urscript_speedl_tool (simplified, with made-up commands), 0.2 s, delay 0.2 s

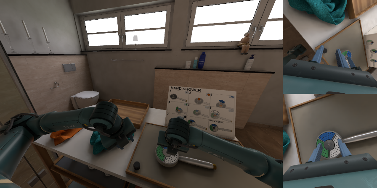R 133 401 313, 10 90 42, 95 3 -30, 51. L -63 342 290, 18 92 36, 82 -34 46, 40. Base. Camera 482, 0 38 92, 100 0 0

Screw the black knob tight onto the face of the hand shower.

right: speedl(in_tool([0.042, 0.124, -0.017, -0.06, -0.42, 1.43]), a=5)
right: rq_move(137)
left: speedl(in_tool([-0.106, 0.012, 0.116, 0.92, -0.42, -0.57]), a=5)
left: rq_move(162)
set_base([0.000, 0.000, 0.00])
